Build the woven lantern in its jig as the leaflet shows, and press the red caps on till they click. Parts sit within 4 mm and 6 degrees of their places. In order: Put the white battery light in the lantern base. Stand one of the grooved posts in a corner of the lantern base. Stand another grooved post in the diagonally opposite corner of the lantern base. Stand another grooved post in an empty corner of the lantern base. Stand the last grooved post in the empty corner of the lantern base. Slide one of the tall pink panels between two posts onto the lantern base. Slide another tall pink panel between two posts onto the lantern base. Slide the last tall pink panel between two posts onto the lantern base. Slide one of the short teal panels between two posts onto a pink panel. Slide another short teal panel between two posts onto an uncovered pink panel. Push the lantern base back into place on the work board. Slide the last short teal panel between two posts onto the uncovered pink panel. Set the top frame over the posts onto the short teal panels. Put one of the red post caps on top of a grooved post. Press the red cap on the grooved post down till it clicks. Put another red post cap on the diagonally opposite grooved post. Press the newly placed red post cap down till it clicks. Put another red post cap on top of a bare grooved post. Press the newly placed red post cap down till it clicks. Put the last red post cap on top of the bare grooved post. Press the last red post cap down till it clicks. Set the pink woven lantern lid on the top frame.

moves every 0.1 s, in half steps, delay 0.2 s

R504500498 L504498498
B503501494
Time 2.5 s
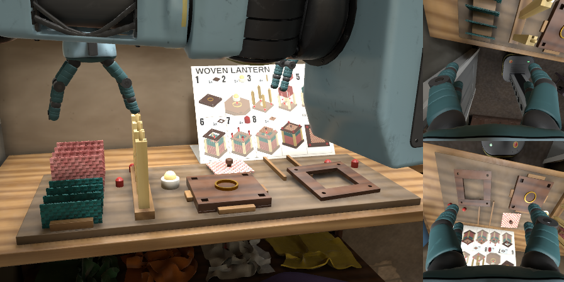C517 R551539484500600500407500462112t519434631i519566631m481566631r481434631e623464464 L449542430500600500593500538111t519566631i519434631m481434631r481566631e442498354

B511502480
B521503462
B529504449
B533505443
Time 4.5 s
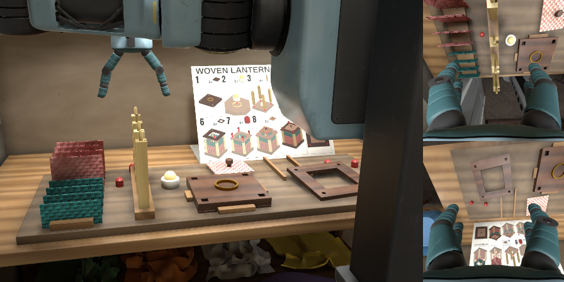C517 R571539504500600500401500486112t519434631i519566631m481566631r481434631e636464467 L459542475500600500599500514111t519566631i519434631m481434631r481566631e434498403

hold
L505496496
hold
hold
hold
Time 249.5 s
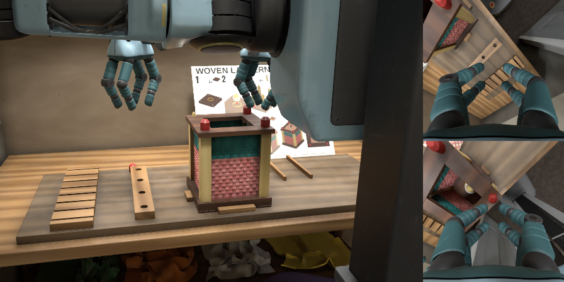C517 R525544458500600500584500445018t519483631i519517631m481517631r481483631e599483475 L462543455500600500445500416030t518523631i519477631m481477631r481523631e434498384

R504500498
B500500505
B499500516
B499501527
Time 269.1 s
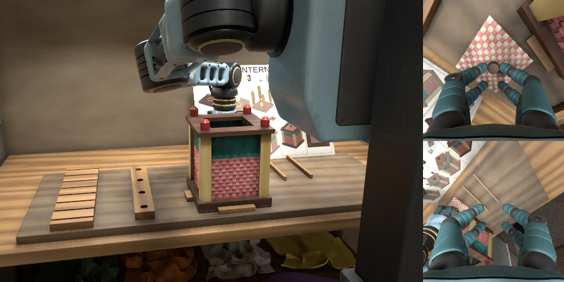C517 R564544515500600500587500451030t519477631i519523631m481523631r481477631e633489481 L508595519500600500445500416017t519517631i519484631m481482631r481516631e477526450

Lt500481491i500530485m500524486r500475486
Lt500484493i500526487m500515491r500484491
Li500525488m500513493r500487493
Lt500485494i500524489m500512494r500487494
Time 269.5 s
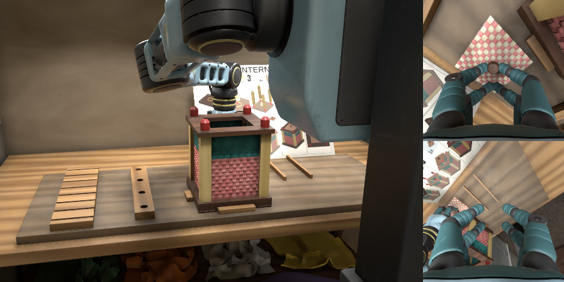C517 R564544515500600500587500451030t519477631i519523631m481523631r481477631e633489481 L508595519500600500445500416013t519514630i519485631m481494627r481505627e477526450

Lm500511494r500488494
Lt500486494i500523489
Li500523490m500510495r500489495
Lt500487495i500522490r500490495
L500486496m500509495
L500464496i500521490
L500428496
L500392496i500520491m500509496r500491496
L498364492t500488495e477446508
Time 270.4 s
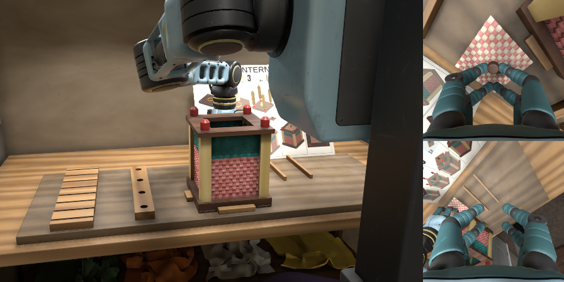C517 R564544515500600500587500451030t519477631i519523631m481523631r481477631e633489481 L508593519500600500445500416013t519514631i519484631m481494628r481505627e476525450

L498348492e479436507
L499342489m500509496e484432508
L499340487e490430507
L499352478499502498500
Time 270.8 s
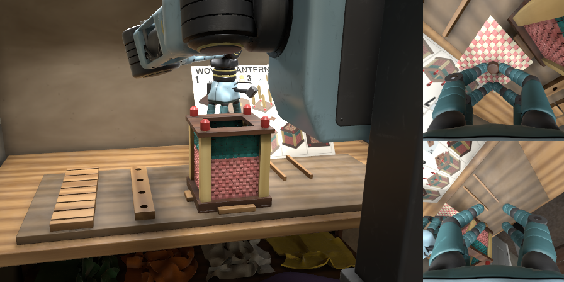C517 R564544515500600500587500451030t519477631i519523631m481523631r481477631e633489481 L508573518500600501445500416013t519514630i519484631m481493628r481505628e471518450

L497376461497504499500
L496412444
L494448435498504501500t500488496i500519492m500508496r500492496
L494476430500504500500e453488469
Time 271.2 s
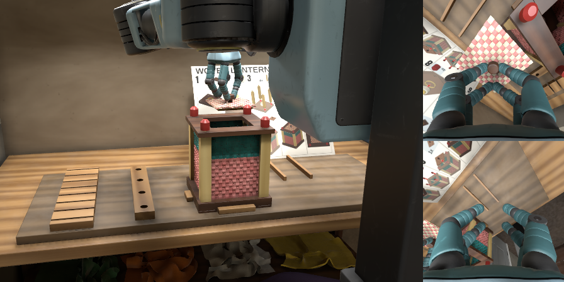C517 R564544515500600500587500451030t519477631i519523631m481523631r481477631e633489481 L508549515500600501444501417013t519514630i519484631m481493628r481505628e468508450

L495492427500504500500e451490466
L495498423497504499500t500489496m500507496r500493496e453490465
L494500417497506499500i500518493m500506497r500494497
L493500404497506499500t500490496i500517493r500495497
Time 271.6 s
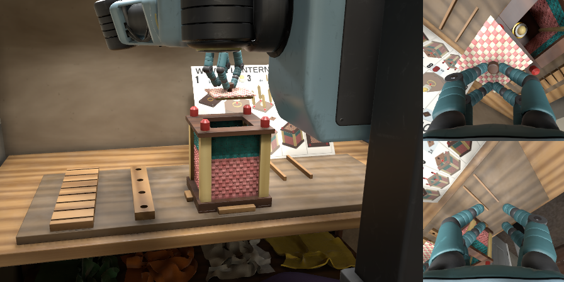C517 R564544515500600500587500451030t519477631i519523631m481523631r481477631e633489481 L507542505500600501443501418013t519514631i519484631m481493628r481505628e460505446

L492500387497506499500m500505498r500495498
L493506391497506499500i500516494
L494514412r500495498
L496516444
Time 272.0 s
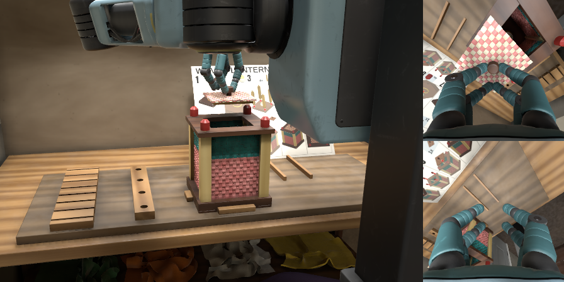C517 R564544515500600500587500451030t519477631i519523631m481523631r481477631e633490481 L506542490500600501440501420014t519514631i519484631m481493628r481505628e452506438

R502500499 L500512471
L501506488498502501500
Lt500491497m500505498
hold
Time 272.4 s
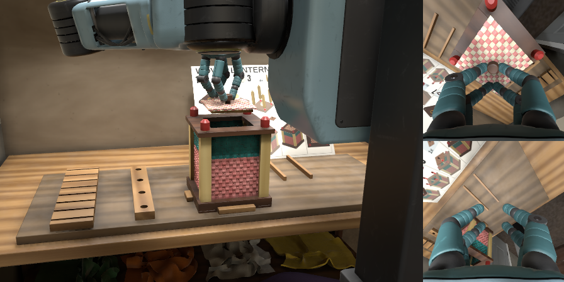C517 R564544515500600500587500451030t519477631i519523631m481523631r481477631e633490481 L505545478501600500439501421014t519514631i519484631m481493628r481505628e447507432

hold
Lm500504498r500496498
Lt500491497
Li500515494
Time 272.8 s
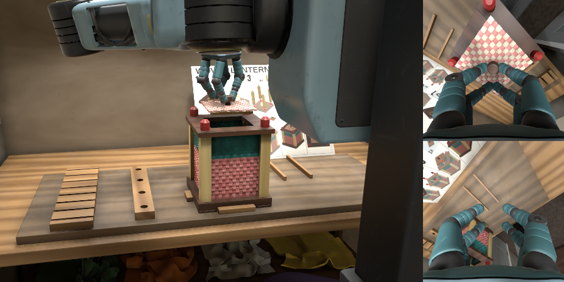C517 R564544515500600500587500451030t519477631i519523631m481523631r481477631e633490481 L505545478500600500438500422014t519514631i519484631m481493628r481505628e447507432

Lt500492497r500497498
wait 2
L501500497
L501506497499498498500t500491496i500516493r500495498
L501510497
L501512497t500490497i500517493m500505498
L500512496500496500500t500489496i500519492m500507497r500493497
L500514496t500488496i500520491m500509496r500491496
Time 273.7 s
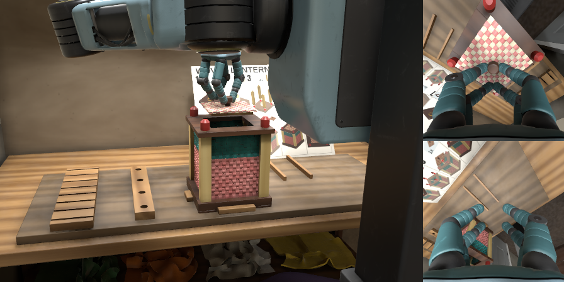C517 R564544515500600500587500451030t519477631i519523631m481523631r481477631e633490481 L505546478501600500438500421014t519515631i519484631m481493628r481506628e446508431

L500514496500496500500m500508496r500492496
L501512497t500489496i500519492m500507497r500493497
L501512497i500518492m500506497r500494497
L501512497i500517493r500495498
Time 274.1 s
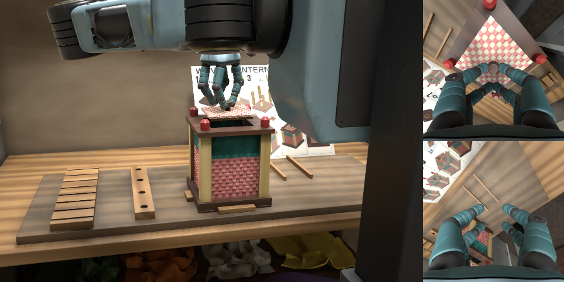C517 R564544515500600500587500451030t519477631i519523631m481523631r481477631e633490481 L505548478501600499440500420013t519514631i519485631m481493628r481505628e446509431

L501514497t500490497m500505498
L501514497i500516494
L501514497t500491497m500504498r500496498
L499512498i500515494
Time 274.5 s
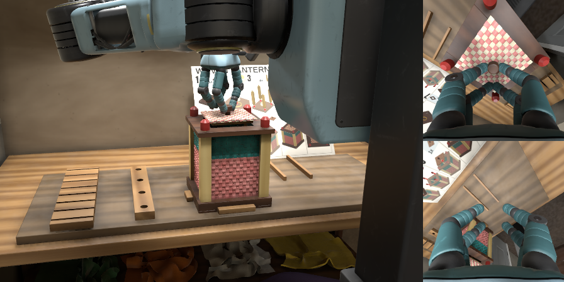C517 R564544515500600500587500451030t519477631i519523631m481523631r481477631e633490481 L505551478501600499440500420014t519515631i519485631m481493628r481505628e446510431

L499512498t500492497i500514495m500503499r500498499
L501512497t500493497i500513495m500502499
L501512497i500512495m500501499r500499499
L501498497i500513495m500502499r500498499
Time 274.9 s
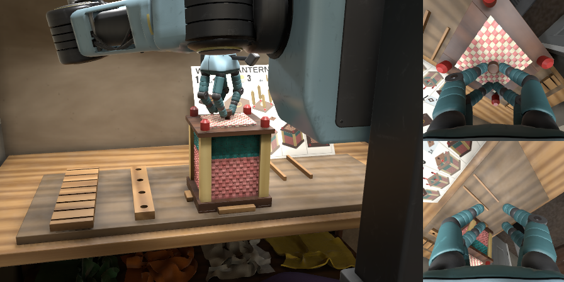C517 R564544515500600500587500451030t519477631i519523631m481523631r481477631e633490481 L505553478501600499440500420014t519515631i519484631m481493628r481506628e446511430

Lt500493498
hold
hold
hold
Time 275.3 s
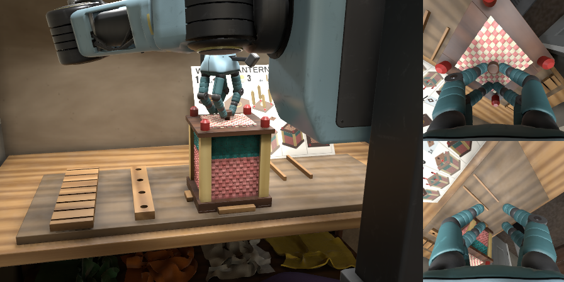C517 R564544515500600500587500451030t519477631i519523631m481523631r481477631e633490481 L505553478501600499440500420014t519515631i519484631m481492628r481506628e446511430

hold
Lt500495499i500508498m500501500r500499500
Lt500499500i500501500m500501500r500499500
Lt500502500i500498500m500498500r500502500
Lt500504500i500496500m500496500r500504500
Lt500507500i500494500m500492501r500510501
Li500494500m500490502r500511502
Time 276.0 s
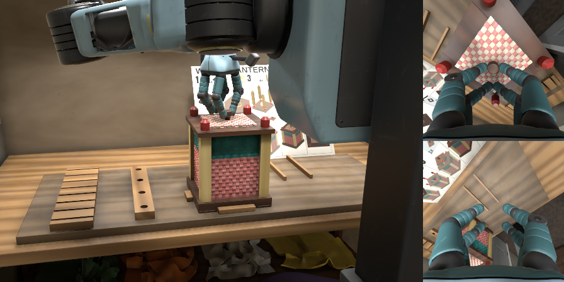C517 R564544515500600500587500451030t519477631i519523631m481523631r481477631e633490481 L505553478501600499440500420017t519516631i519482631m481491628r481507628e446511430

Li500497500m500491502r500511502
Lt500501500m500493502r500508502
Lm500495501
Lr500503501
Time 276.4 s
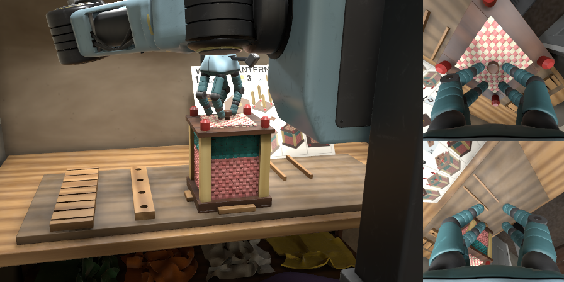C517 R564544515500600500587500451030t519477631i519523631m481523631r481477631e633490481 L505553478501600499440500420029t519522631i519477631m481482630r481518630e446511430

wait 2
Rt500491500i500509500m500509500r500491500 L494482496
Rt500480500i500520500m500520500r500480500 L484464494t500505499i500495499m500494500r500506500
L464458488t500517499i500483499m500482500r500518500
L442462485t500520500i500480500m500479500r500521500
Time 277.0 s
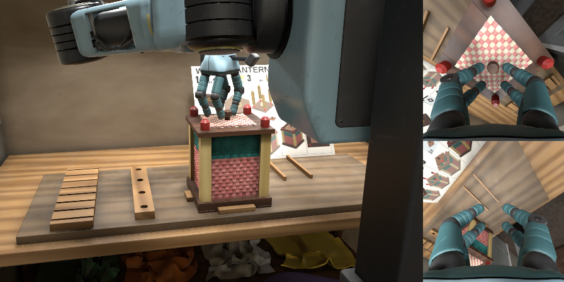C517 R564544515500600500587500451032t519476631i519524631m481524631r481476631e633490481 L504553478501600499440500420029t519522631i519477631m481478631r481521631e446511430

L417468477500498500500
L397472473
L382474469
L372474467501500502500
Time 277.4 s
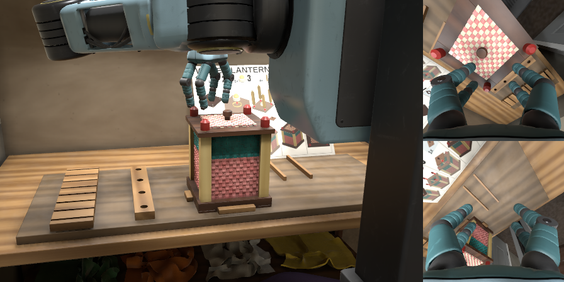C517 R564544515500600500587500451068t519458631i519542631m481542631r481458631e633490481 L496546476501600500440500420063t519540631i519461631m481461631r481539631e442508424

L369472466
L372474467
L393478470
L421484477
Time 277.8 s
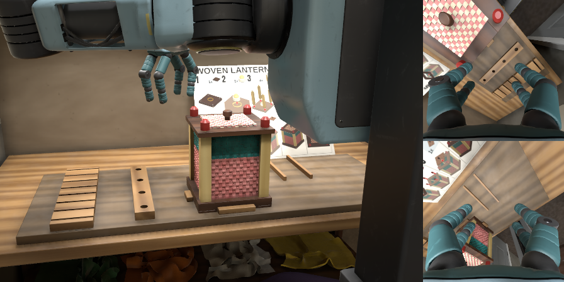C517 R564544515500600500587500451069t519457631i519543631m481543631r481458631e633490481 L475542471502600500441501419069t519543631i519457631m481457631r481543631e435506408

L454488486
hold
hold
hold
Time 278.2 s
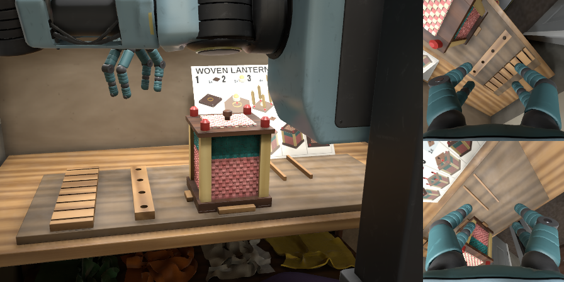C517 R564544515500600500587500451069t519457631i519543631m481543631r481458631e633490481 L460539467501600500441501419069t519543631i519457631m481457631r481543631e433504398

hold
hold
hold
R504498498 L504500498
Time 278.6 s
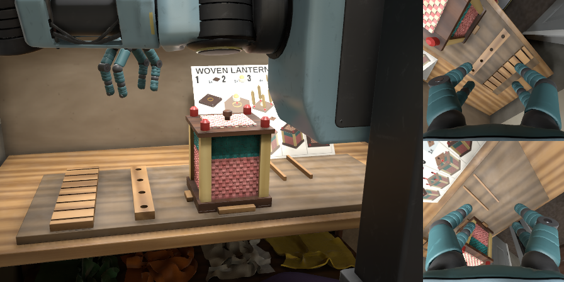C517 R564544515500600500587500451069t519457631i519543631m481543631r481458631e633490481 L459539467501600500441501419069t519543631i519457631m481457631r481543631e433503397

hold
hold
L504498498
hold
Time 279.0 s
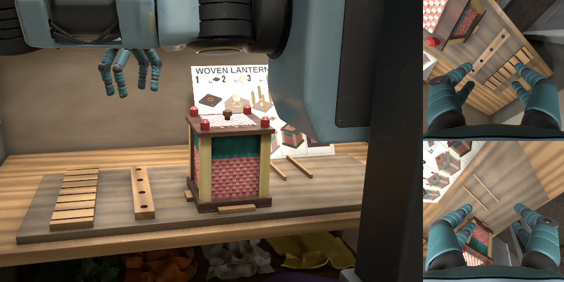C517 R564544515500600500587500451069t519457631i519543631m481543631r481458631e633490481 L459539467501600500441501419069t519543631i519457631m481457631r481543631e433503397

hold
hold
hold
hold
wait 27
done
